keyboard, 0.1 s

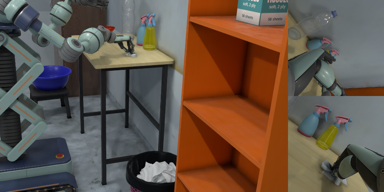R -66 485 2003, 45 87 20, 79 -49 37, 0, tips 14 38 125, 21 48 125, 4 48 126, -12 47 122. L -267 216 2170, 50 -13 -86, -83 -35 -43, 96, tips 15 12 123, 21 -106 124, 4 -106 125, -13 -107 122. Camera 1265, 1 35 93, 100 -3 0

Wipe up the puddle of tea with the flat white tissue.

R> a13
